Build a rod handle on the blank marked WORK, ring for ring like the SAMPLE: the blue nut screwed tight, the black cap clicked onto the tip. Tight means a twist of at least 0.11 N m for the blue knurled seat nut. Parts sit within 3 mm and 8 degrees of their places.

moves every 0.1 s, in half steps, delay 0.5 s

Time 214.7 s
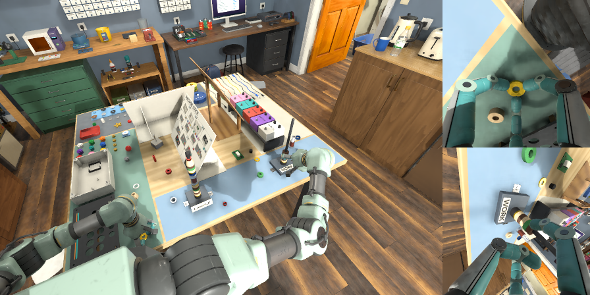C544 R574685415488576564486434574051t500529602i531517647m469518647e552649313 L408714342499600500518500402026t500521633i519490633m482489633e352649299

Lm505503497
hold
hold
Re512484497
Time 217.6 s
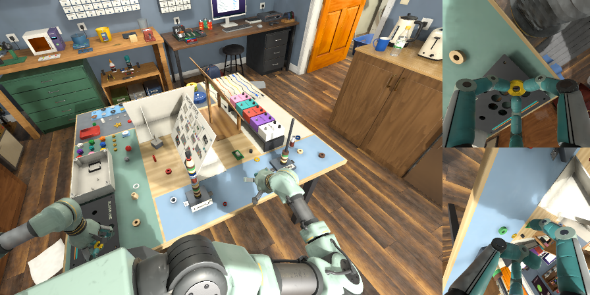C544 R523688387469576558463435566051t500529602i531517647m469518647e561648285 L374694325500600500518500402025t500521632i518491632m482490632e319635281

R372504438500476500500e471534518
R370508444500476500500e464542528
R369510450500476500500e452550539
R367510460500476500500e441556550
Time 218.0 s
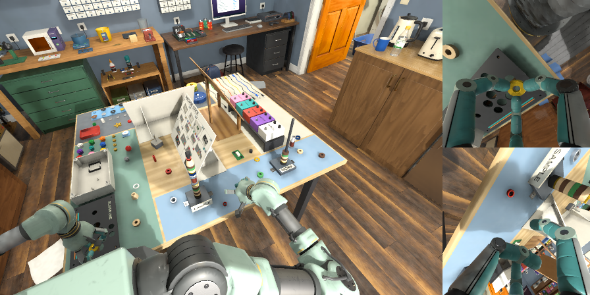C544 R504689376462575554456434561051t500529602i531517647m469518647e559651283 L372694325500600500518500402025t500521632i518491632m482490632e318635280

R364510466498476502500e427560557
R362512474500476502500e416562561
R361514481500476500500e404562562
R361514485500476500500e393560559
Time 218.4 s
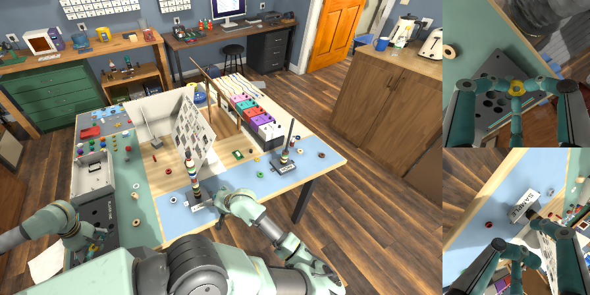C544 R479691365455576547447435554051t500529602i531517647m469518647e552659286 L372694324499600500518500402025t500521632i518491632m482490632e318635280

R361514487500476500500e387554555
R361514487500476500500e383548549
R361516487500478500500e381542545
R361514487500478500500e380534541
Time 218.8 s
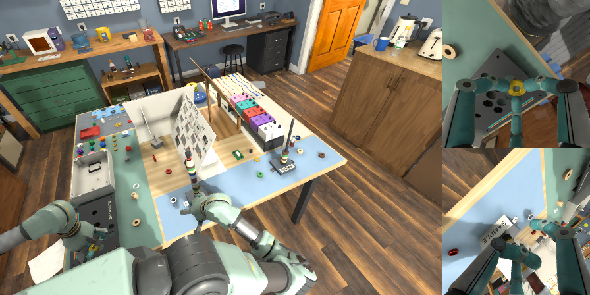C544 R455694360448575540440434546051t500529602i531517647m469518647e539670295 L372694325499600500518500402025t500521632i518491632m482490632e318635280

R363514486500478502500e382526537
R375512488500478500500e392518531
R391510489500482500500
R419508493500486500500
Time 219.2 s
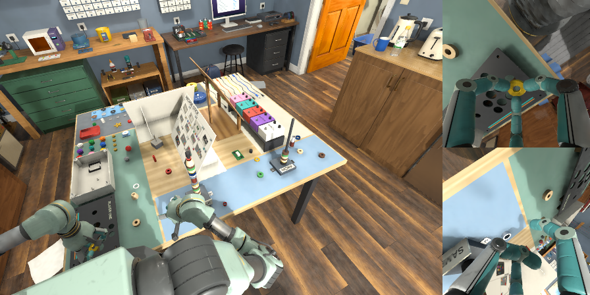C544 R434697358444576533435435538051t500529602i531517647m469518647e524677302 L372694325499600500518500402025t500521632i518491632m482490632e318635280

R444504495
R468502496500494502500
R480500495 Lm505506497
R492500497
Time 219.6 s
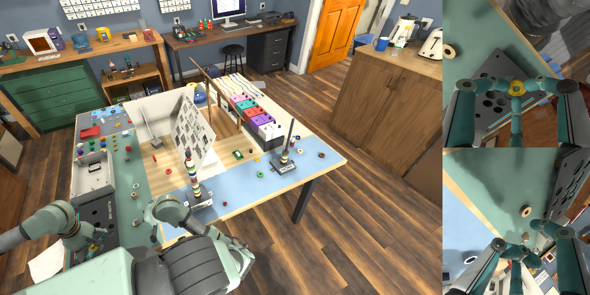C544 R411700356440576526430435530051t500529602i531517647m469518647e504682308 L372694324499600500518500402025t500521632i518491632m482490632e318635280

R496498498 Li494503497m503505497
hold
Lt500497499i496502498m503503498
hold
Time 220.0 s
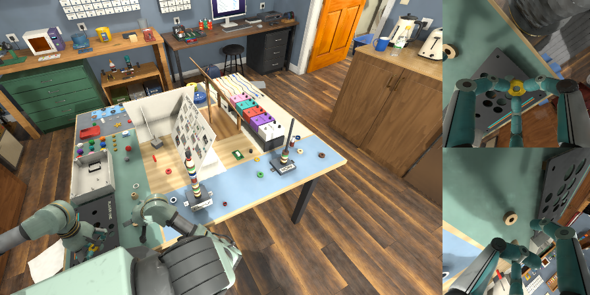C544 R401701355438576522429434526051t500529602i531517647m469518647e494683310 L372694324500600500518500402025t500521632i518491632m482490632e318635280

hold
Lt500497498m504502497
hold
R504498500 L502496500i495503497
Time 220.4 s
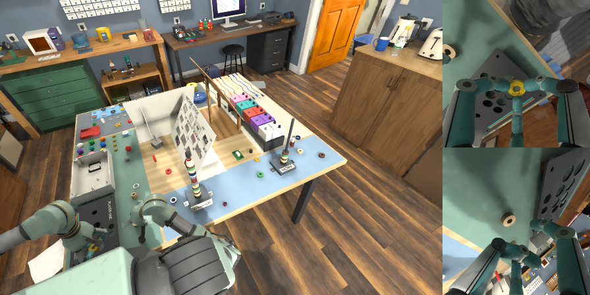C544 R400701355438575522429434526051t500529602i531517647m469518647e493683311 L372694324500600500518500402025t500522632i518491632m481492632e318635280

hold
hold
Lt500496498
L502498498m505503498
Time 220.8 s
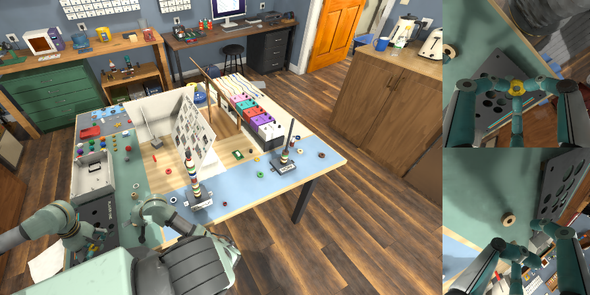C544 R400701355438575522429434526051t500529602i531517647m469518647e493683311 L372694324500600500518500402025t500521633i518491632m482492632e318635280

Li494503497
R502502498
R502518498500498498500 Lm505503497
R502536496
R502548496 Li494504496
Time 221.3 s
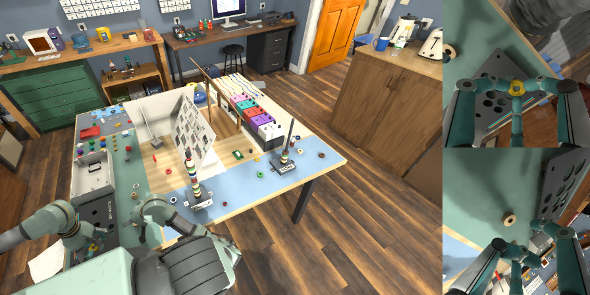C544 R400701355438575522429434526051t500529602i531517647m469518647e493683311 L372694325500600500518500402025t500521633i518491632m482492631e318635280

R502548496 Lm506503496
R500540498
R500528498
R500514498
